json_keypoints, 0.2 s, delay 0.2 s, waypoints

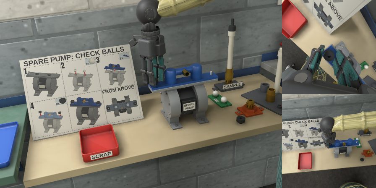R 609 295 989, 0 -1 -100, 53 -85 0, 37. Camera -312 551 1406, 87 -19 -45, -25 -96 -8
{"arm": {"points": [609.7, 295.8, 1108.5, 594.1, 319.5, 988.4, 624.7, 270.9, 988.6]}}

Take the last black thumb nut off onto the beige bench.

{"arm": {"points": [609.7, 296.3, 1109.7, 605.9, 324.4, 989.6, 612.2, 267.3, 989.8]}}
